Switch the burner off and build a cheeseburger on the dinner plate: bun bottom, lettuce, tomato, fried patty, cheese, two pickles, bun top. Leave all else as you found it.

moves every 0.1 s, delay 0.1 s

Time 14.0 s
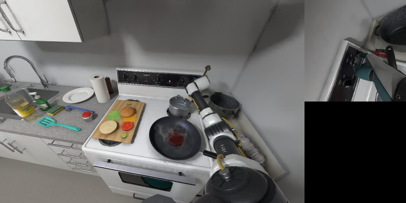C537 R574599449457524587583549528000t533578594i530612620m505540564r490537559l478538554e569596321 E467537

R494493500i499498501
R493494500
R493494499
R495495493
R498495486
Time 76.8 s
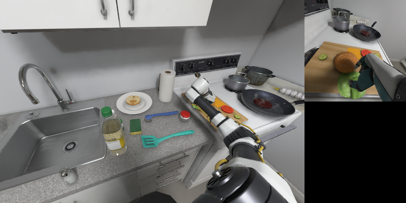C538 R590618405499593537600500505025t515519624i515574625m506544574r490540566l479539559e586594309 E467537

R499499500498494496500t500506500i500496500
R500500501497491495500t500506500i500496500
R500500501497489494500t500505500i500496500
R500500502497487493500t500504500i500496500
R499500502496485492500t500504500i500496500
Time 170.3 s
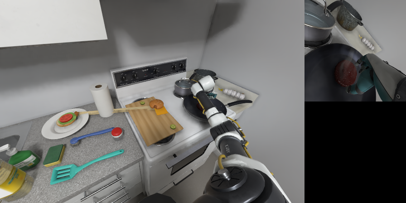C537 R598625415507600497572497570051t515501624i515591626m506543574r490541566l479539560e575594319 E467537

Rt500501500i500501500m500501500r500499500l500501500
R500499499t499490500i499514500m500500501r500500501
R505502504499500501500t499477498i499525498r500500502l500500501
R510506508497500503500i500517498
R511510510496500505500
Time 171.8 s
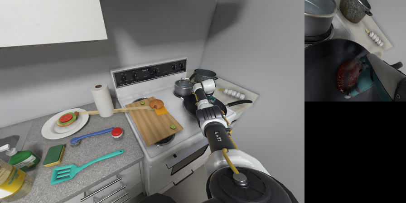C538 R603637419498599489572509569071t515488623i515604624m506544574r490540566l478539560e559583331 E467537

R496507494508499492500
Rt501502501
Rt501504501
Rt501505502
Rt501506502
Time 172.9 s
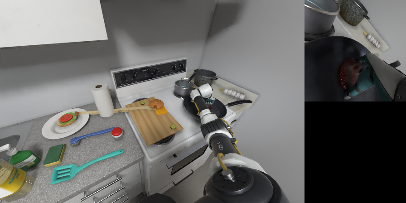C537 R602640419505600496572499570073t514487623i514607623m506544573r490540565l479539559e566595324 E467537

Rm500500497r500500497
R499502498t501537504m500500497l501500497
R499501498m500500497r500500497l500500498
hold
Rm500500497r500501497l500500498
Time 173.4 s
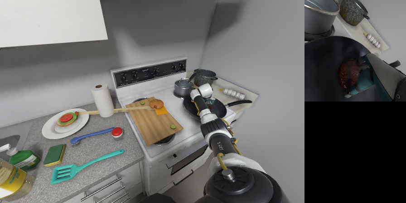C537 R602640419505600495572500570069t514489623i515603625m506544568r490540560l479540555e566595324 E467537

hold
Rt501535504m500500497r500501497l500501498
hold
R499500498
R499499498m500501498r500501499l500501499
R500497499
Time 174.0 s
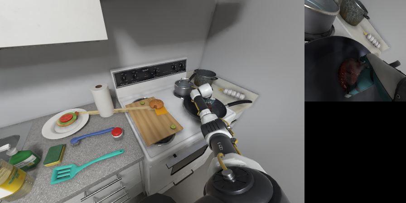C537 R602640419505600495572500570069t514489623i515603624m506544564r490541557l478541552e566595323 E467537

R500495499
R499493498
R499492497
R499494498
R500495498
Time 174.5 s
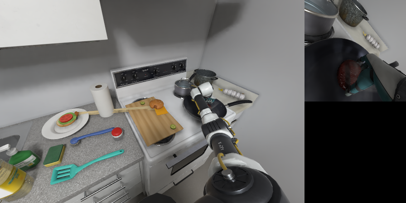C537 R602638419505600495572499570065t514493624i515601625m506545562r490542556l478541551e567594323 E467537

R500497498
Rt503521499i501486500r499501500
Rt502516498m500500501
hold
R499504498t501505499i500500499
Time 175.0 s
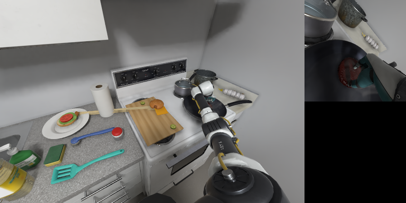C537 R602635419506600496571499570028t514516627i516574629m506545563r490543556l478542551e567594324 E467537

Rt501498499i500506499m500500501r500500501l501500501
Rt501492499i500513499m500500502r500499502l501499502
R499502498t501490499i500514499m500499503
R499494498t500488499i499516499m500499504r500500502
R499486498t500484499i500516498m500499507r501497504l500500502
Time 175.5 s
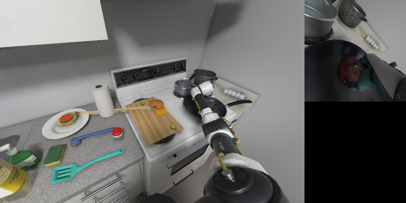C537 R602635419506600496572499570039t515510626i516585627m506544566r490542558l479541553e567594323 E467537

R500482498t500480498i500518497m500499507r500499506l500499506
R499485497i500514497m500500506r500499505
R499490497r500501503
Rt500497499r500500502
hold
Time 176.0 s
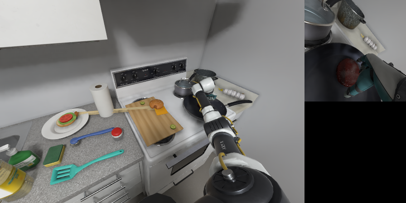C537 R601630418505600495572500570071t515489623i515606624m506543574r490541565l478540559e568593323 E467537

hold
hold
Ri502500500m499500506
Ri505500501m499507526
Ri507500500m499532545
Ri506501500m501556542
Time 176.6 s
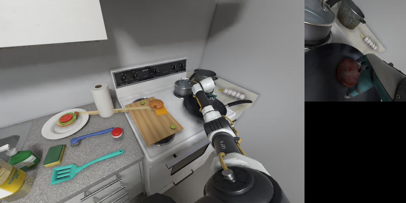C537 R601630418505600495572500570072t515488623i519605624m504545592r490540566l478540559e568592323 E467537

Rm502549523
Rm500529504
Rm500514499
hold
hold
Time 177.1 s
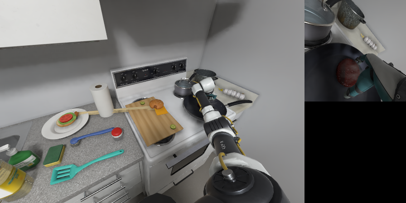C537 R601630418505600495572500570096t515488623i523606624m506603625r490540566l478540559e568592323 E467537

hold
hold
R502499501500494500500
R504500504499488501500
R508503507498484502500
R509507509498484502500
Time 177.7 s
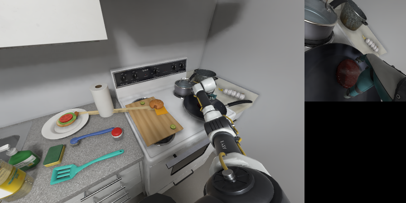C537 R602630419505600495568500574096t515488623i523606624m506606625r490540566l478540559e569591324 E467537

R506511506498487502500
R501513502498491501500
R499510498499495500500
R498507495
R499505494502500499500
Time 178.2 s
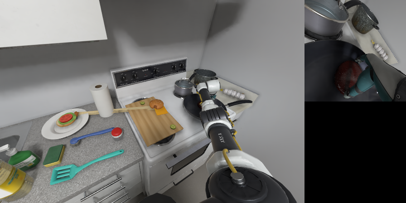C538 R605637423503600492549506587096t515488623i523606624m506606625r490540566l478540559e563584330 E467537

R498504493504500498500
R497505494505500498500
R497506495504500498500t500502501m500500501
R498505496
Rt500504501
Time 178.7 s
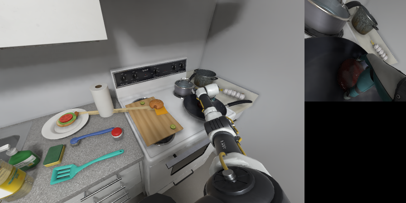C537 R605640422507600497549499587096t515485622i524608624m506607625r490540566l478540559e569592323 E467537

Ri500497501
Rt500505502m500497501
Rt501508503i500495502m500495501r500500499l501500499
R499502497t501512503i500494502m500494501r500500497l501500497
R498501495
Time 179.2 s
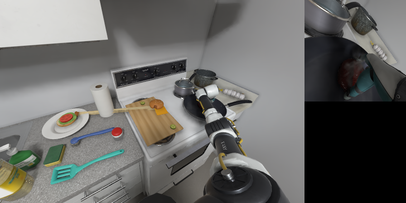C537 R605640422507600499549498587096t515486622i524607624m506608625r490540566l479540559e570593323 E467537

R496500491m500494501r500500497
R494500488t500509503r500500497l500500498
R492499486
R492498487t501507503r500500497l500500498
R494497490
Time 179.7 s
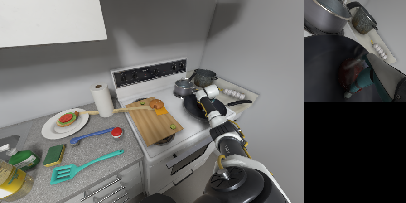C537 R603640419507600498549499587096t514488622i524607624m506607625r490540561l479540555e575595318 E467537

R497496494
R499495497r500501499l500501499
R499496498
hold
Rt500506502r499501500
